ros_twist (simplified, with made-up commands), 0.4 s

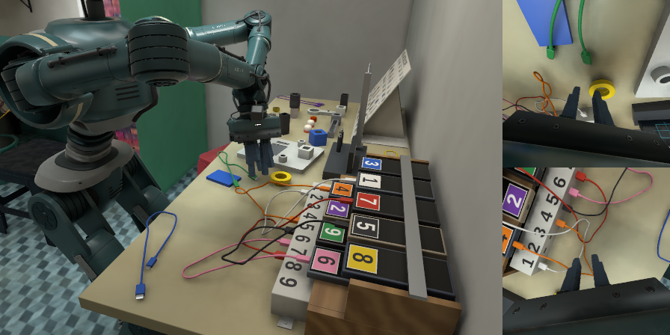R 440 -38 112, 19 -26 -95, -80 -60 1, 21. L 419 100 60, 34 -24 -91, 57 82 0, 24. Base. Camera 661 -769 503, -28 85 -45, 95 31 1

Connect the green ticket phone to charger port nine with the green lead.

right_twist: {linear: {x: 0.000, y: 0.000, z: 0.000}, angular: {x: 0.00, y: 0.00, z: 0.00}}
right_gripper: {position: 0.021}
left_twist: {linear: {x: 0.000, y: 0.000, z: 0.000}, angular: {x: 0.00, y: 0.00, z: 0.00}}
left_gripper: {position: 0.024}
cmd_vel: {linear: {x: -0.061, y: 0.030}, angular: {z: -0.001}}
